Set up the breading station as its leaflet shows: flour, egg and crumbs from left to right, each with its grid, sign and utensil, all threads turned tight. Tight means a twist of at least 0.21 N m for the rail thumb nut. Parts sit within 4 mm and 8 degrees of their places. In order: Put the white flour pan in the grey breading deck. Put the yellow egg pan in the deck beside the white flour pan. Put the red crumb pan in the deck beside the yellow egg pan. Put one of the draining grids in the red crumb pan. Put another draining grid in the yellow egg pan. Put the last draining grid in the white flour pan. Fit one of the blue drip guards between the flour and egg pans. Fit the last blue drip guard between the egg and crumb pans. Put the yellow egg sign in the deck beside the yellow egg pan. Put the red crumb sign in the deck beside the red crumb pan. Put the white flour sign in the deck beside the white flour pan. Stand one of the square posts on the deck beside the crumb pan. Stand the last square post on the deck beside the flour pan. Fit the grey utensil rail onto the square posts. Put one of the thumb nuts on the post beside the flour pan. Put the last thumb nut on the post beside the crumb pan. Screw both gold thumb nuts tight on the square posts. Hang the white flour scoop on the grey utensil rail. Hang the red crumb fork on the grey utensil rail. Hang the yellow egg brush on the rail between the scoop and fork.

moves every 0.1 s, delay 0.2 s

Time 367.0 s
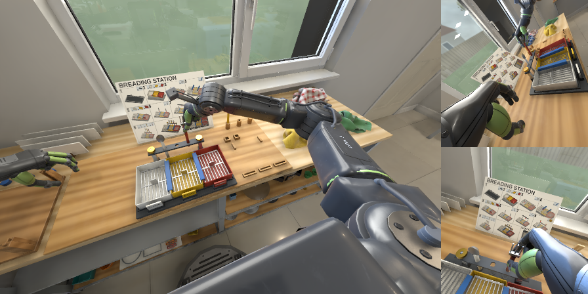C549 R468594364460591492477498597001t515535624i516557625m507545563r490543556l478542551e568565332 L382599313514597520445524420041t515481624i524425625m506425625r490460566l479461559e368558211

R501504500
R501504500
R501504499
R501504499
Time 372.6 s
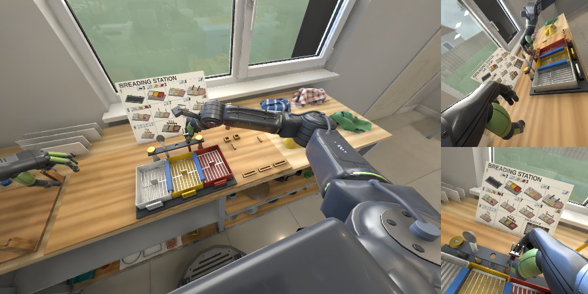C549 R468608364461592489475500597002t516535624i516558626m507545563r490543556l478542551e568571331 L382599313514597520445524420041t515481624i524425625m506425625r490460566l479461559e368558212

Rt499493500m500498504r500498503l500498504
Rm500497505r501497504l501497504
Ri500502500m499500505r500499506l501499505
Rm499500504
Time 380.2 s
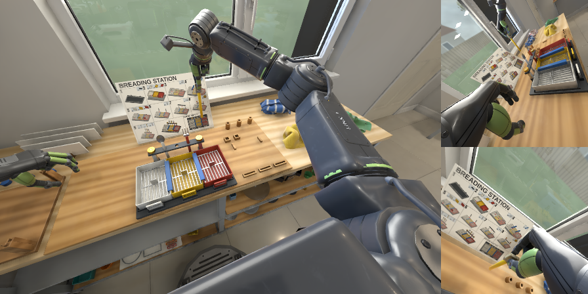C549 R478568396499600500472500596000t515537624i516554625m507545563r490542556l478541551e551542335 L382599313514597520445524420041t515481624i524425625m506425625r490460566l479461559e368558211

R465500454
R473501451
R483503453500500500500
R491507456
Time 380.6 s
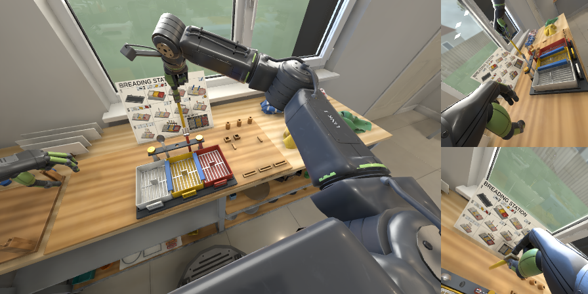C549 R461568377499600501471499596000t515537624i516554625m507545563r490542556l478541551e542540334 L382599313514597520445524420041t515481624i524425625m506425625r490460566l479461559e368558211

R496512468
R497514480
R499509490
hold
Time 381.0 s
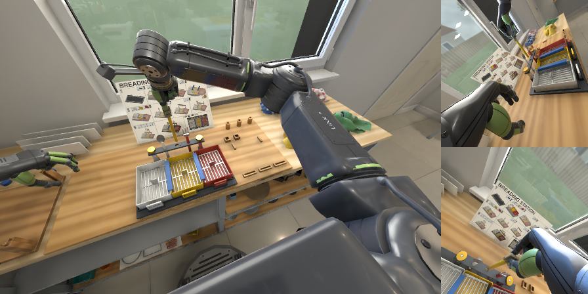C549 R456572361499600501472498596000t515537624i516554625m507545563r490542556l478541551e539541334 L382599313514597520445524420041t515481624i524425625m506425625r490460566l479461559e368558212

hold
hold
hold
hold
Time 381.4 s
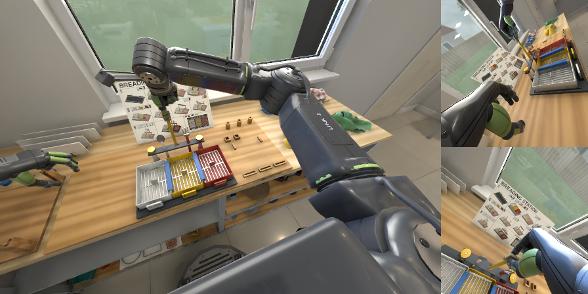C549 R456574359499600501472499596000t515537624i516554625m507545563r490542556l478541551e539543334 L382599313514597520445524420041t515481624i524425625m506425625r490460566l479461559e368558211

hold
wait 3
R501501499501500501500
R502502499502501501500e501498500
R502502500503501501500
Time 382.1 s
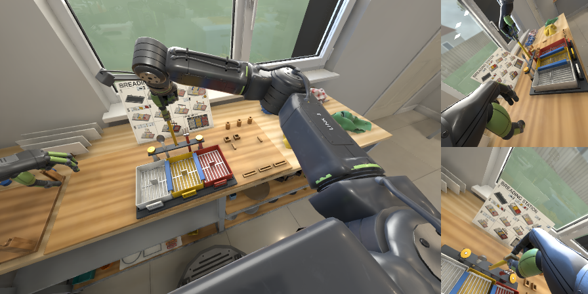C549 R456574359499600501472499596000t515537624i516554625m507545563r490542556l478541551e539543334 L382599313514597520445524420041t515481624i524425625m506425625r490460566l479461559e368558211

R502501500
R502503499
R502504499
R501505499
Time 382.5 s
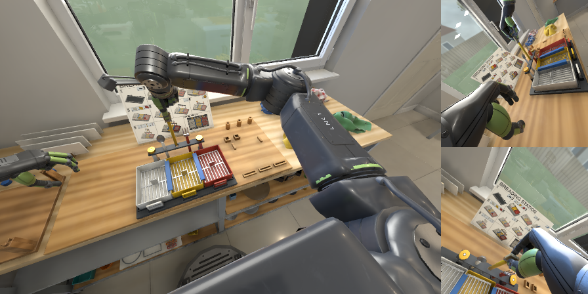C549 R456576360498600504472495596000t515537624i516554625m507545563r490542556l478541551e540543334 L382599313514597520445524420041t515481624i524425625m506425625r490460566l479461559e368558211

R501505500
R501504499
R502504499
R502504499
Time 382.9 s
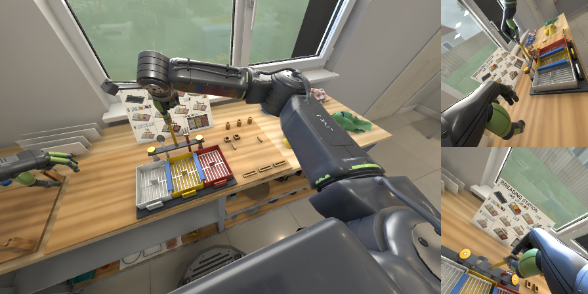C549 R456578360498600504472496596000t515537624i516554625m507545563r490542556l478541551e540544334 L382599313514597520445524420041t515481624i524425625m506425625r490460566l479461559e368558211

R502504499
R501504499
R501505500
R501505500
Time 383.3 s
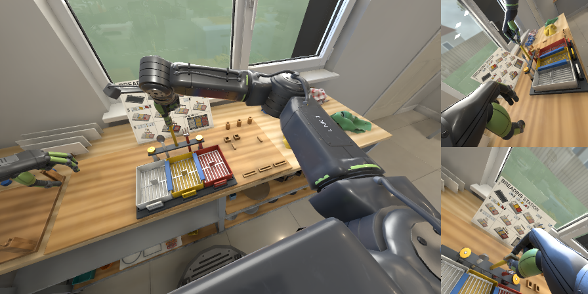C549 R456580360498600504472495596000t515537624i516554625m507545563r490542556l478541551e540545334 L382599313514597520445524420041t515481624i524425625m506425625r490460566l479461559e368558211

R502504499
R502503499
R501504499
R501504499
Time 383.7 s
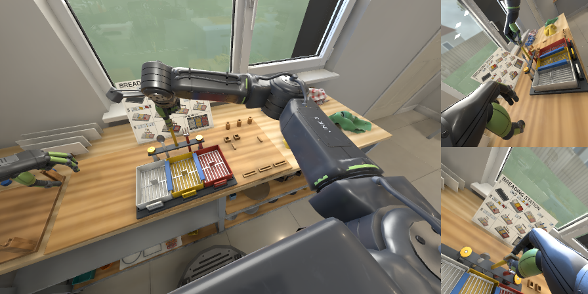C549 R456583360498600504472496596000t515537624i516554625m507545563r490542556l478541551e540547334 L382599313514597520445524420041t515481624i524425625m506425625r490460566l479461559e368558211

R501505499
R502505499
R502504499
R501504500
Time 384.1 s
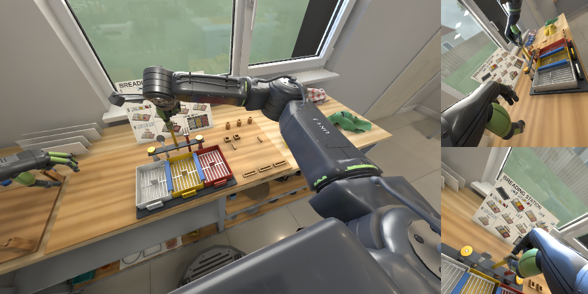C549 R456585360498600504472496596000t515537624i516554625m507545563r490542556l478541551e540548335 L382599313514597520445524420041t515481624i524425625m506425625r490460566l479461559e368558211

R501504500
R501504499
R502504499
R502505499
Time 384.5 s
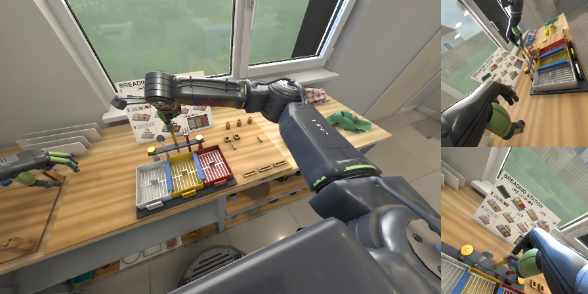C549 R456588360498600504472496596000t515537624i516554625m507545563r490542556l478541551e541549335 L382599313514597520445524420041t515481624i524425625m506425625r490460566l479461559e368558211

R502505499
R501504499
R501504499
R501504499
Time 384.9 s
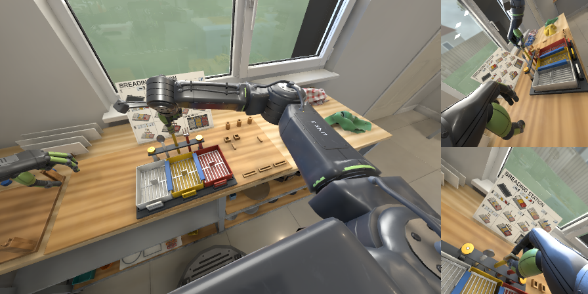C549 R456590360498600504473496596000t515537624i516554625m507545563r490542556l478541551e541551335 L382599313514597520445524420041t515481624i524425625m506425625r490460566l479461559e368558211

R501504499
R502504500
R502504500
R501504499
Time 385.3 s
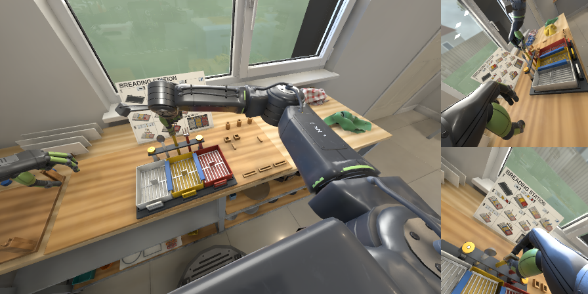C549 R456592360498600504472495596000t515537624i516554625m507545563r490542556l478541551e541552335 L382599313514597520445524420041t515481624i524425625m506425625r490460566l479461559e368558211

R501504499
R501505499
R502505499
R502504499e500500500
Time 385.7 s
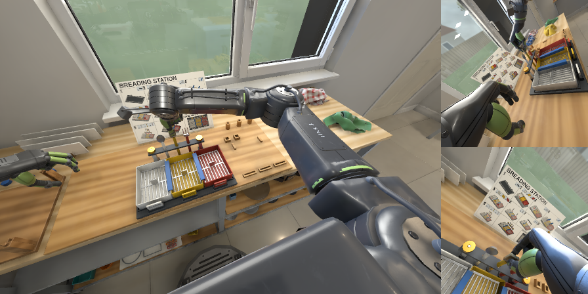C549 R456595360498600504472495596000t515537624i516554625m507545563r490542556l478541551e541553335 L382599313514597520445524420041t515481624i524425625m506425625r490460566l479461559e368558211

R502504500e500499500
R501504500
R501503500
R501501499
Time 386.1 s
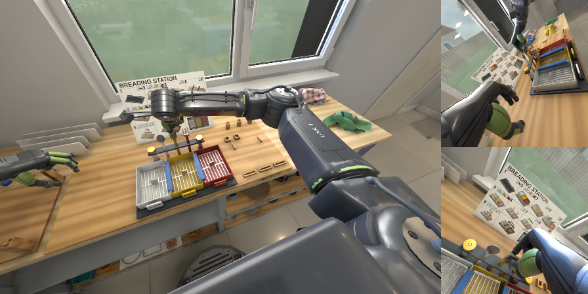C549 R456597360498600504472495596000t515537624i516554625m507545563r490542556l478541551e541554335 L382599313514597520445524420041t515481624i524425625m506425625r490460566l479461559e368558211

R501499499
hold
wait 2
R502499499
hold
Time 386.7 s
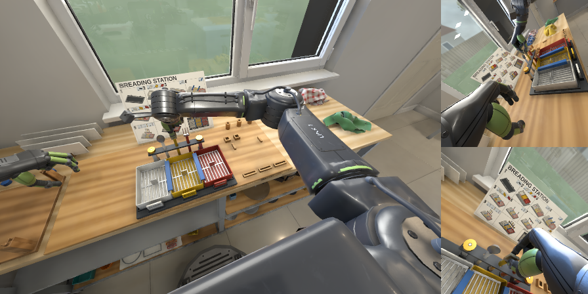C549 R456598360498600504473495596000t515537624i516554625m507545563r490542556l478541551e541554335 L382599313514597520445524420041t515481624i524425625m506425625r490460566l479461559e368558212

Lt500501500i500499500
Lt500506502i499492502m500507497
Lt500516502i496482502m499522483
Lt500524500i494477499m499530463
Lt500523497i493479496m500520462
Li495488497m501507472
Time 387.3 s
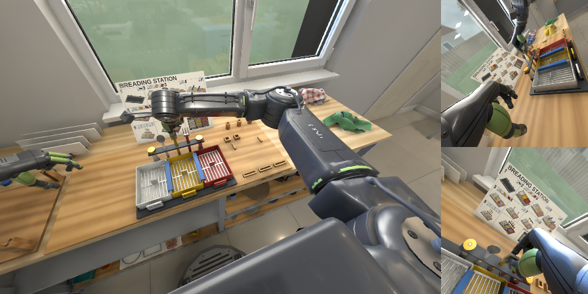C549 R456598360498600504472495596000t515537624i516554625m507545563r490542556l478541551e541554335 L382599313514597520445524420051t515493626i522411628m505443613r490460566l479461559e368558212

hold
Lm501501493
Rt502508498r500501500
Lm500500498
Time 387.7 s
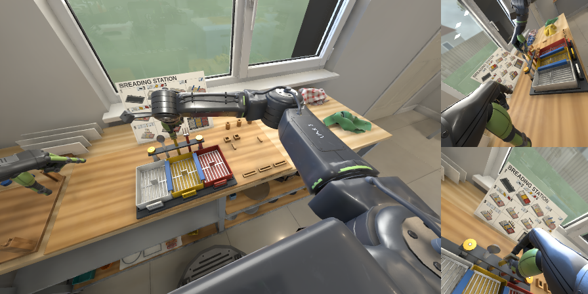C549 R456598360498600504472495596000t515537624i516554625m507545563r490542556l478541551e541554335 L382599313514597520445524420071t515512623i516394624m506456577r490460566l479461559e368558212

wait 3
L504498500500499500500t500498501i500501500
Rt501504499i501496499 L514496502499494500500t500482502i499511502
Rt500499500i500501500 L526494505497488501500t500483501i499513501
Rt500497500i500502500 L536495507496484501500t500488500i500514501
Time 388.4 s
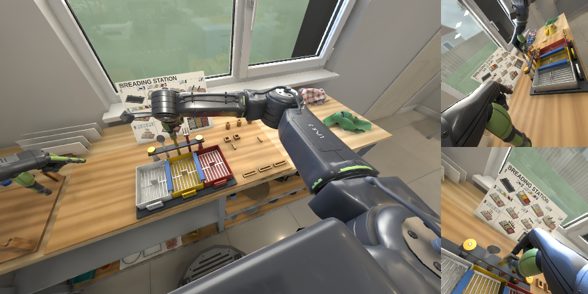C549 R456598360498600504472495596000t515537624i516554625m507545563r490543556l478541551e541554335 L382599313514597520445524420071t515512623i515395624m506456574r490460566l479461559e368558211

Rt500496500i499504500 L543497509497482501500t500491500i500511500
Rt500492500i499510500m500500502r500499502l500499501 L545498509497481500500t500486500i500511500
Rt500494500m500497504r500497504l501497503 L545498510496480500500t500487500i500511500
R501497499i499505500m500499507r500498506l501498505 L546500511496479500500t500490500i500511500
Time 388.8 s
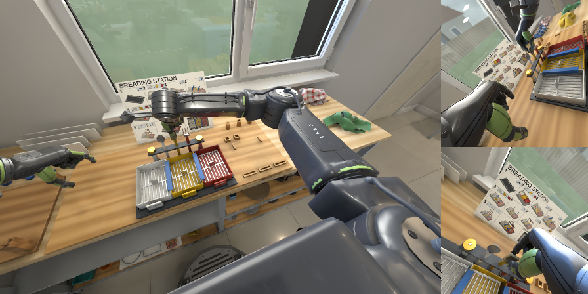C549 R456598360498600504472495596002t515534624i516557625m507545563r490543556l478541551e541554335 L396598316509598518464520409044t515493625i515413626m506456574r490460566l479461559e368557212

R501489499m500500504r500499503 L550503512496476501500t500492500i500512500
R502481499m500500503r500500502l501499503 L552509512496475501500t500491500i500511500
R502474498m499500502r500500502l500500502 L549518512497474500500t501496499i501507499
R505472498500499500500 L543528510496475500500t502482495i503519494m500500497r500500498l500500498
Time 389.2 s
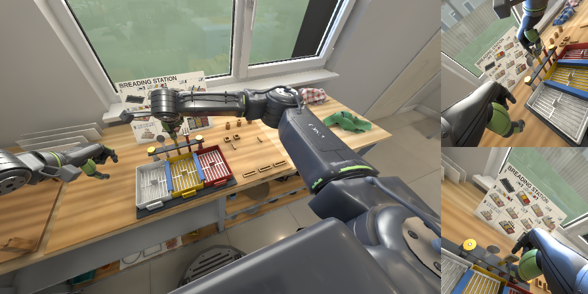C549 R456596360498600504473495596011t515528624i515565626m507543569r490540562l479539556e541554335 L417599320504599513493513401022t515479625i515427626m506456574r490460566l479461559e369561228

R513477500501495501500m500500502r500500502l500500501 L530534507496478500500t501495499i501507499m500500499r500500499l501500500
R525484502501491501500m500500502r500500502l501500502 L519535504497480501500t501487496i502512496m500500498r500499498l500500499
R539490504502488502500m500500502r500500502e550499501 L510531501497484501500t499502501i499497502m500500502r500500501l500500501
R549494505502485503500m500501502l500501501 L505523500498489500500t499508502i498491502
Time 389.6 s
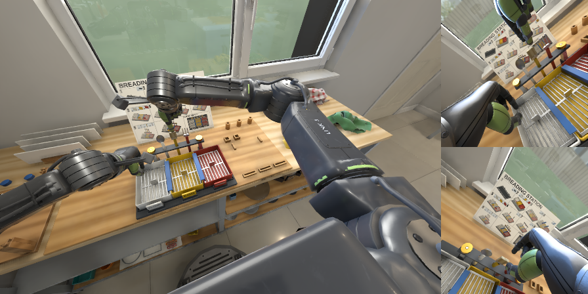C549 R458586359498600505469495595011t515528624i515565626m506543571r490540564l478539558e544549335 L434610324500600508528508404000t516465622i517444622m506456572r490460565l479461558e378572253

R555498506502483503500r500500501 L502512500t499510503i498489503
R557500507502482502500
R557499507502482502500
R555499507502483503500
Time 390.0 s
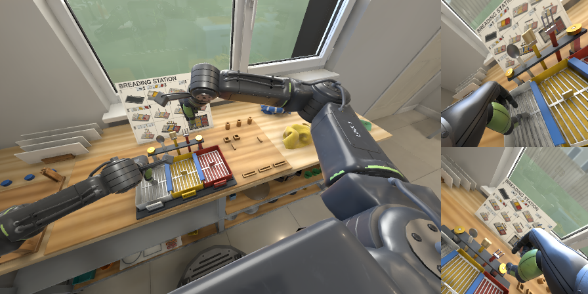C549 R477583361493600507450490586011t515528624i515565626m506543574r490540566l479539559e569551332 L437621324498600505544505411008t515470624i516437625m506456574r490460566l478461559e383579258

R556500507502483503500
R556500507503483503500e551501464 L500499499
R556501508503482503500
R556504508503482502500
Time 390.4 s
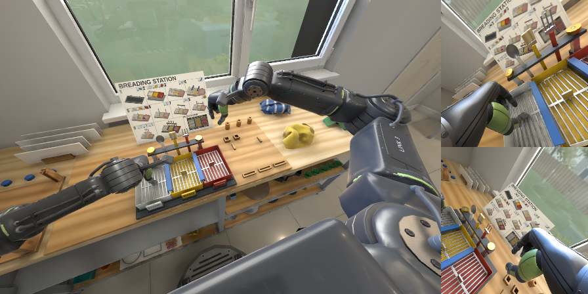C549 R501584364488599508429486569011t515528624i515565626m506544574r490540566l479539560e596554320 L436621325498600505544505410011t515472624i516435625m506456574r490460566l478461559e383579258

R554508508503483502500
R551512507502483502500
R542517505502485502500
R532521504502487501500
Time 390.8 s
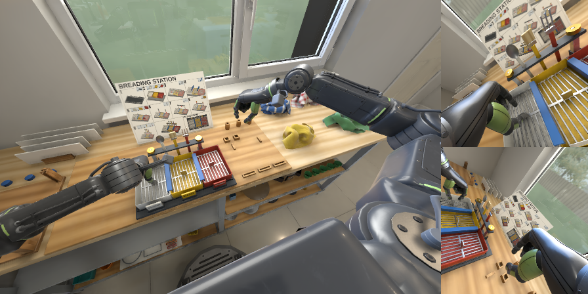C549 R526586368482598508414480548011t515528624i515565626m506544574r490540566l479539560e612555305 L436621325498600505544505410011t515472624i516435625m506456574r490460566l478461559e383579258

R519522502502489501500
R508519500502492501500
R502511499501496500500
R500502498
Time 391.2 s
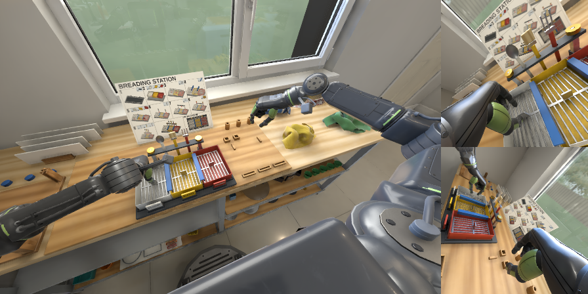C549 R540595369477597507407476529011t515528624i515565626m506544574r490540566l479539560e615556300 L436621325498600505544505410011t515472624i516435625m506456574r490460566l478461559e383579258

hold
hold
hold
hold
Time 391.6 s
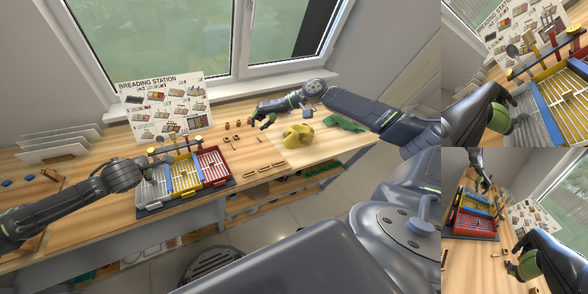C549 R541598369477597507406476525011t515528624i515565626m506544574r490540566l479539560e615557300 L436621325498600505544505410011t515472624i516435625m506456574r490460566l478461559e383579258

R498499499
hold
R498499498
hold
hold
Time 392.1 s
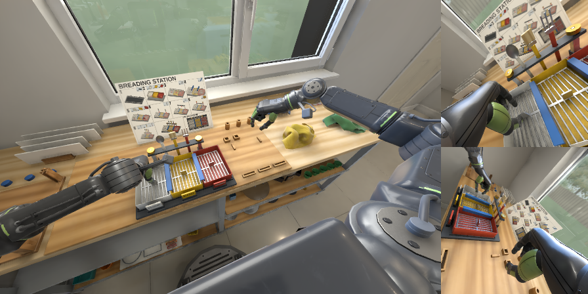C549 R540598369477597507406476526011t515528624i515565626m506544574r490540566l479539560e615557300 L436621325498600505544505410011t515472624i516435625m506456574r490460566l478461559e383579258

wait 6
L499506498
L498513498499499500500
L498516498
L499514498
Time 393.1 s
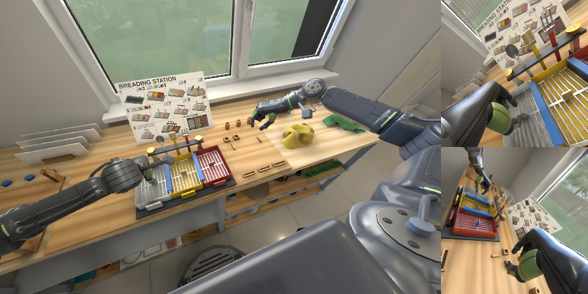C549 R540598369477597507406476526011t515528624i515565626m506544574r490540566l479539560e615557300 L436622325498600505544506410011t515472624i516435625m506456574r490460566l478461559e383580258

L499512498
L499508499
L499505499
hold
